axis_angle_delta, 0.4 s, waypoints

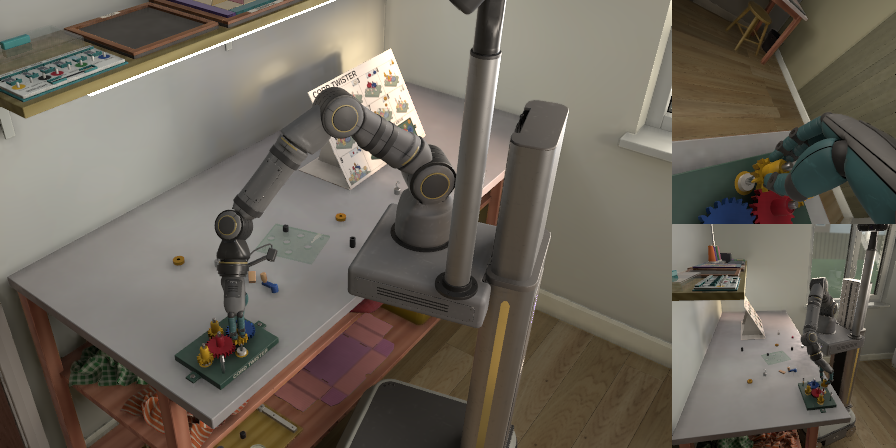R 333 388 84, 0 -1 -100, -35 94 -1, 11, tips 12 27 105, 20 50 105, 6 52 105. Base. Camera -271 1338 1110, 31 -76 -57, -92 -38 0

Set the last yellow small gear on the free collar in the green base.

position: -0.1 -0.2 -0.8; rotation: -0.41 -0.91 -0.01 1.6; gripper: 0.0; thumb: 0.1 0.8 -0.2; index: 0.0 -0.4 -0.1; middle: 0.0 -0.4 -0.2
base: 0.0 0.0 0.0
